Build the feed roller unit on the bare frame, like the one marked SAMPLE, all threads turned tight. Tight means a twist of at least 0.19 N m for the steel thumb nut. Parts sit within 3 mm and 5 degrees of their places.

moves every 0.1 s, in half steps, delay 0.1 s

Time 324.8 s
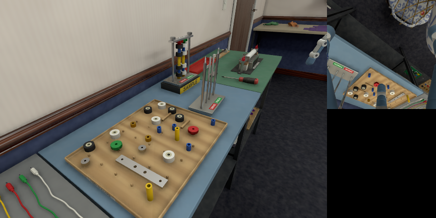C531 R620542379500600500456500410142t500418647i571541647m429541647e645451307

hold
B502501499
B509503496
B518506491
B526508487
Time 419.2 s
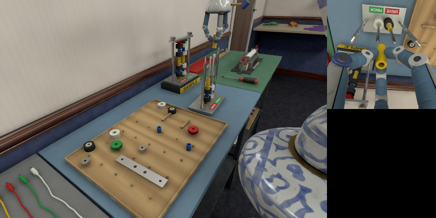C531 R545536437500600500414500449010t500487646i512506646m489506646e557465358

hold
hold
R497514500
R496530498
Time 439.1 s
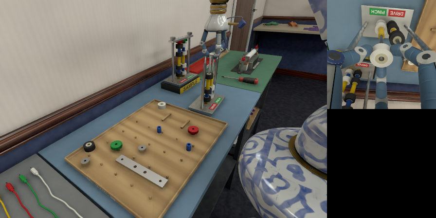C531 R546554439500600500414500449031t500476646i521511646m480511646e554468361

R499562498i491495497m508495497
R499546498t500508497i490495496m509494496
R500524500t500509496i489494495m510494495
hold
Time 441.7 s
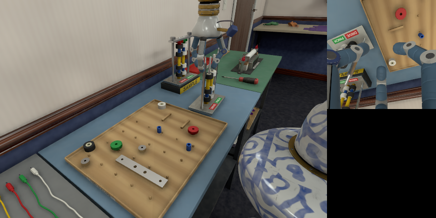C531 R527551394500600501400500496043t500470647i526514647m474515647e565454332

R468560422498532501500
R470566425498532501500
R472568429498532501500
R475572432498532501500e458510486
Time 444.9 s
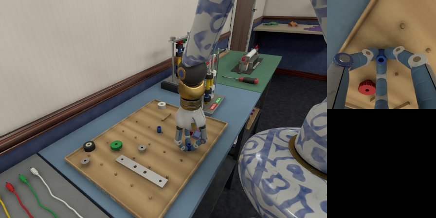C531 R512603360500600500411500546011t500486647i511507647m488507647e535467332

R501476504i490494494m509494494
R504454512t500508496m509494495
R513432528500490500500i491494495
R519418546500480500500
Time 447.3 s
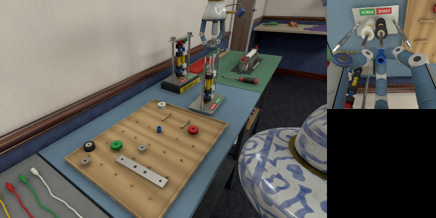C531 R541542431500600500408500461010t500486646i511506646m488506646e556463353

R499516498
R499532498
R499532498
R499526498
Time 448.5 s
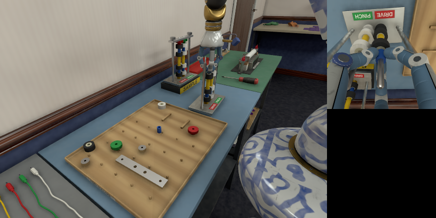C531 R541565431500600500408500461010t500486647i511506646m488506646e553467358

hold
hold
R500498500t500507497i494495497m506495497
Rt500502499i498498499m502498499
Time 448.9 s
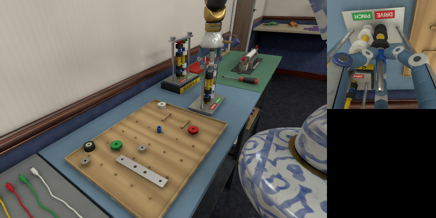C531 R541566431500600500408500461010t500486647i511506646m488506646e553467358

R500496500t500499500i501500500m499500500
R500492500t500499500i501501500m499501500
R500474500t500499500i502501500m499501500e498494491
R500452500t500498500m498501500e503490483
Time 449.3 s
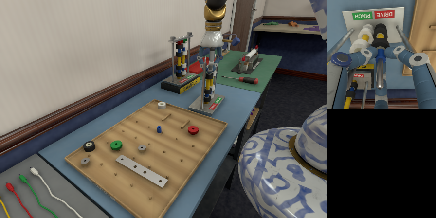C531 R541565431500600500408500461014t500484647i513507647m487507647e553467358

R499428498t500494500i505503500m495503500
R498412497
R477416479
R455434459
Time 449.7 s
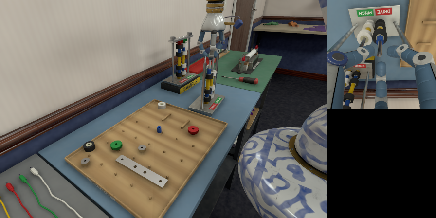C531 R541550431500600500408500461023t500479647i516509646m483509646e555464354

R437466442i501501500m499501500
R430494435499498498500
R426516433
R426532433498498501500
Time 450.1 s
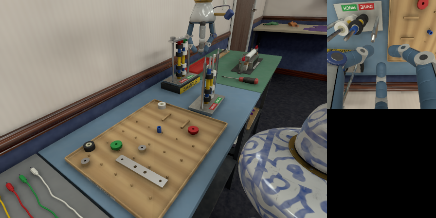C531 R526542418500600501408501461027t500478647i518510647m481510647e556460345

R429544438498498501500
R433552440500498500500
R437558442500498500500e468508484
R440564445e462512486
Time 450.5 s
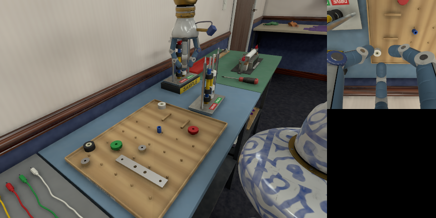C531 R512551406501600500408501460027t500478647i518511647m481510647e552460340

R443570450498498501500
R446572453
R450576452501498502500
R451578454501498502500
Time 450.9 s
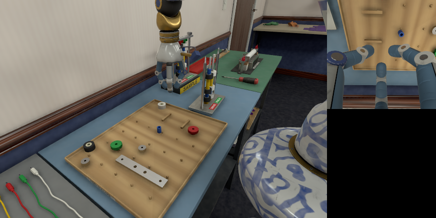C531 R498568394501600500409500458027t500478647i518511647m481510647e543464339

R458582459
R462580466500498500500
R475568476
R486548488
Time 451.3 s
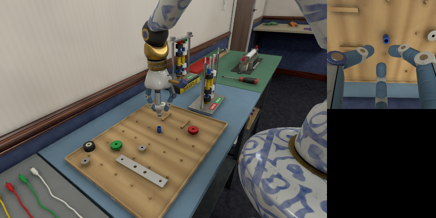C531 R489586385501600500410501457027t500478647i518511647m481510647e533471339

R494524495500500503500
R499508498
hold
hold
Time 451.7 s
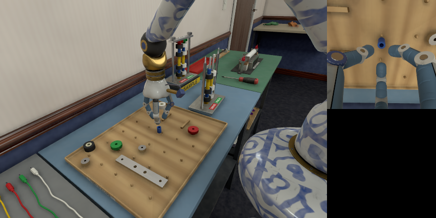C531 R488591384500600500410500457027t500478647i518511647m481510647e529474340

R500498500
hold
R500512500
R498536501
R498552501e474528509
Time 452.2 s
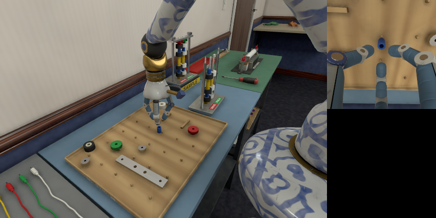C531 R487591384500600500410500457027t500478647i518511647m481510647e529474340

R500556500
R502542499
hold
R500502500
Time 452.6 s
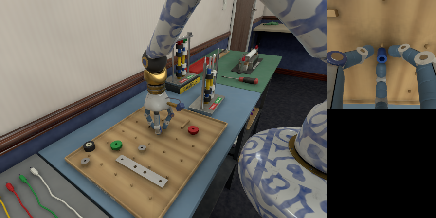C531 R487602385500600500410500457027t500478647i518511647m481510647e524480343

hold
hold
Rt500506500i496498500m504498500
hold
Rt500506499i496497500m504498500
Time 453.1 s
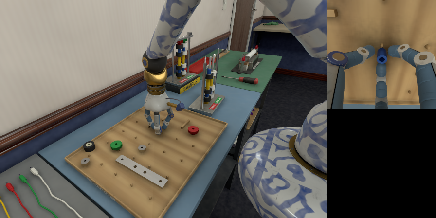C531 R487603385500600500410500457022t500481647i517510647m483510647e524480343

Rt500506500i496497500m505498500
Rt500505500i496497500m504498500
Rt500505500i495498500m505497500
Rt500502499i497499499m502498499
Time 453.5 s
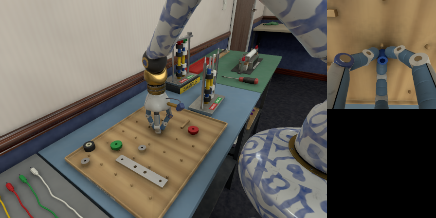C531 R487603385500600500410500457013t500487647i513507647m487508647e524480343

Rt500505497i493496496m506496496
Rt500508495i489494493m511494493
Rt500509495i489493493
R500488500m511494494
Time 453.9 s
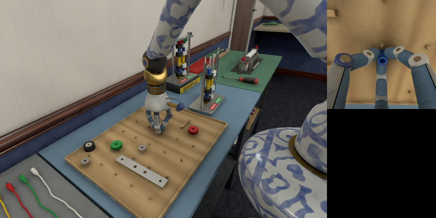C531 R487603385500600500410500457010t500488646i512507647m488507646e524480343

R502468503
R513444511i489494494
R525426521500498500500
R534416532499496498500
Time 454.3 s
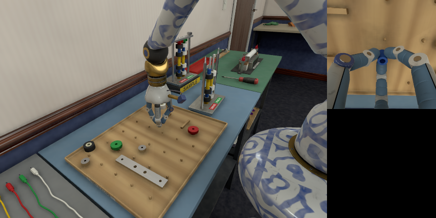C531 R489594386500600500410500457010t500488646i512506646m488507646e527476342

R538414539499496498500
R542416541500496500500
R546418543
R546420546499496498500e538476497
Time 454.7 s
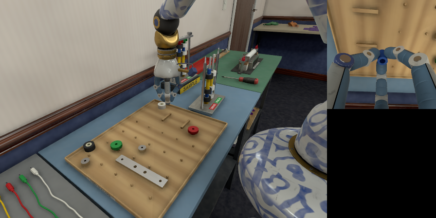C531 R498575394499600500411499454010t500488646i512506646m488507646e539467341

R546424546499496498500
R548426549502496499500
R553428553502496499500
R555432554
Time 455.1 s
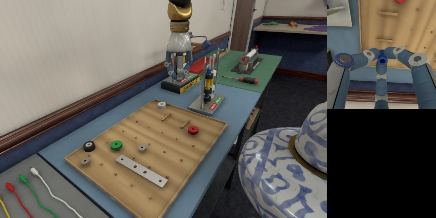C531 R509558405499600501413500452010t500488646i512506646m488507646e547462341

R556436556499498498500
R561442559500496500500
R563450563500496500500
R566458563500496500500
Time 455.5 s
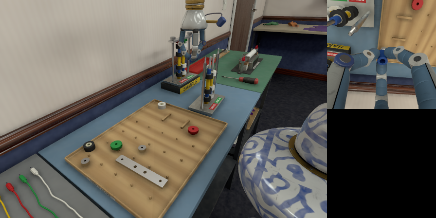C531 R522545417499600500414500449010t500488646i512506646m488507646e554460344

R569466566500496500500
R571480570500496500500
R570496568
R561508559502498499500
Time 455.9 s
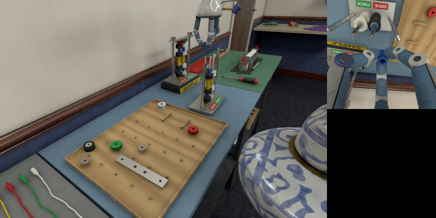C531 R536539429499600500415499447010t500488646i512506646m488507646e557462352

R545514544
R527514527
hold
hold
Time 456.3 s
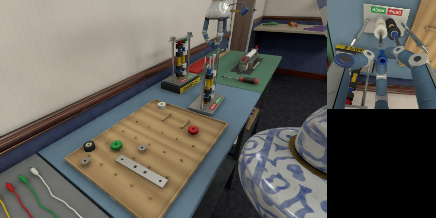C531 R546542439500600500416500446010t500488646i512506646m488507646e558465359

hold
R500500500
R502510499
R502524499e490506503
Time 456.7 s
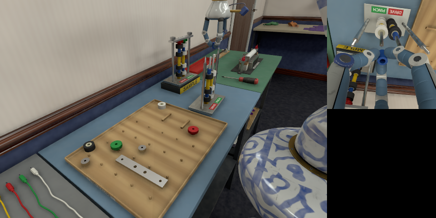C531 R546542439500600501416500446010t500488646i512506646m488507646e558465359

R502532499
R500528500
R502526499
R501532502
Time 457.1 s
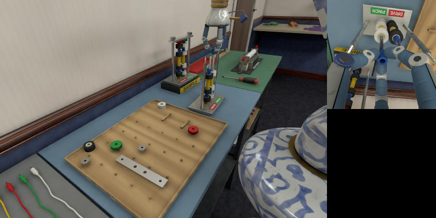C531 R547548439500600500416500446010t500488646i512506646m488507646e557466360

R500548500
R499566498
R499566498500500500500
R500552500
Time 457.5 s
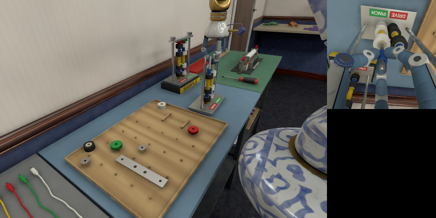C531 R547560439500600500416500446010t500488646i512506646m488507646e555468362

R500532500
hold
hold
Rt500508496i489495494m511495494
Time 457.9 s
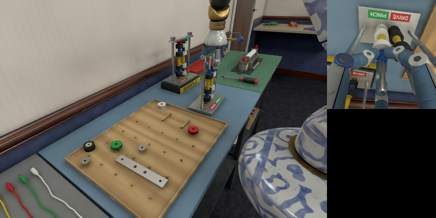C531 R547566439500600500416500446010t500488646i512506646m488507646e554470364

hold
Rt500504498i494498497m506497497
Rt500499500i500499500m500499500
R500496500i501500500m499500500
Rt500499500i501501500m499501500
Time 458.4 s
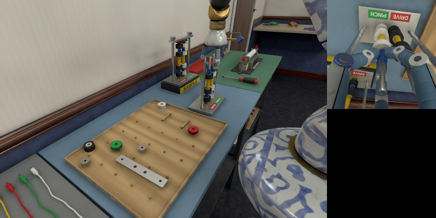C531 R547565439500600500416500446011t500487647i512507647m487507646e554470364

R500484500t500498500i501501500m498501500
R500460500t500497500i502501500m498502500
R499432498t500491500i507504500m493504500
R499410498t500487500i511507500m489507500
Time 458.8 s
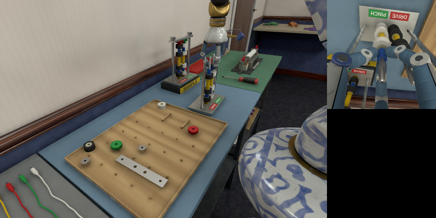C531 R547561439500600500416500446016t500485647i514507647m485508647e555469363

R481410487t500487500i511507500m489506500
R445434466t500491500i508505500
R417462447499502498500m496502500e478486459
R407482441499504498500e473490460
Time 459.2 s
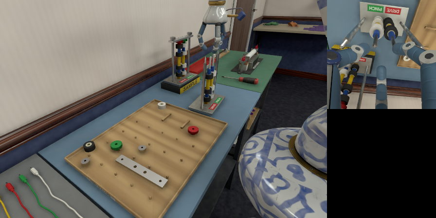C531 R541544436500600501416500446043t500470647i526514647m474515647e557465357

R406494440500506500500e477494465
R406502440e476498471
R406510440498504501500e472502476
R406516440498504501500
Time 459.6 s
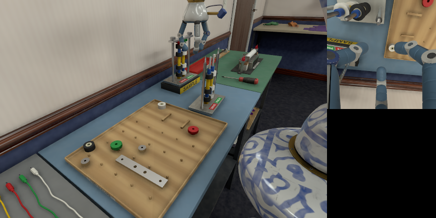C531 R520542423500600501414501449047t500468647i527515647m473516647e551463349

R407520441498504501500
R410524442500504500500
R410528442500506500500
R410532442
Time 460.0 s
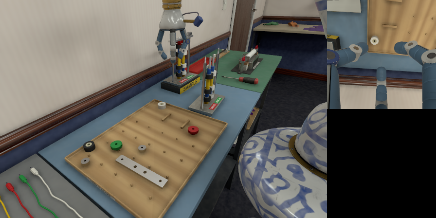C531 R500546411501600500412501452047t500468647i527515647m473516647e544465344

R410534442498504501500
R411538444498504501500
R413540445500504503500e450534482
R414544447501504502500
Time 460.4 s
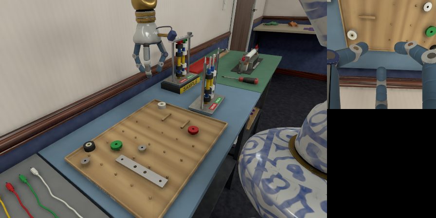C531 R480554398501600500411501455047t500468647i527515647m473516647e534470342

R415546446501504502500
R415548446498506501500
R417550447498506501500
R418554449501504502500
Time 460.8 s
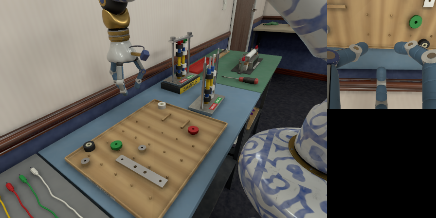C531 R463562388501600500409501458047t500468647i527515647m473516647e523480339

R419554450501504502500
R419556450500504503500
R420560452500504503500
R424564454501504502500
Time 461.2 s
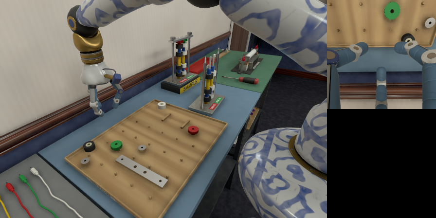C531 R445574377501600500408501461047t500468647i527515647m473516647e512494337

R437560462
R453548473
R472530486
R489514495
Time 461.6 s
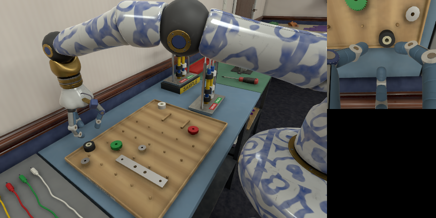C531 R429588367501600501407501463047t500468647i527515647m473516647e504514337

hold
hold
hold
hold
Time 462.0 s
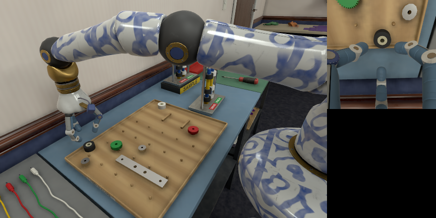C531 R427590366500600501407500463047t500468647i527515647m473516647e503517338

R500502500500508500500
R502506499500518500500
R503508498500526500500
R503508498500532500500
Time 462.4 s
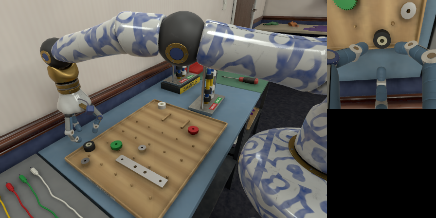C531 R428591366500600500405500469047t500468647i527515647m473516647e503517337

R505508496500534500500
R505508496500536500500
R505508496500536500500
R503508498500536500500
